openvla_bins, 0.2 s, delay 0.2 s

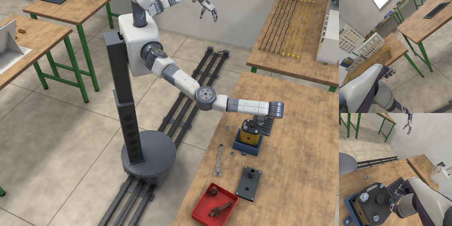R 474 44 1572, 3 68 73, 1 -73 68, 5, tips 15 32 124, 16 60 125, 6 43 73, -10 41 65, -21 39 58. L 290 -708 2244, 3 68 73, -92 -27 29, 96, tips 15 10 123, 21 -103 125, 4 -104 126, -13 -104 122, -29 -103 103. Base. Camera 1372, -3 -69 -73

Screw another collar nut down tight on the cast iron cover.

128 129 128 129 179 181 0 128 128 128 128 128 128 128 128 126 128 128 127 128 128 128 128 128 128 128 128 128 255 128 128 128 128 128 128 128 128 128 128 128 128 128 128 128 128 128 128
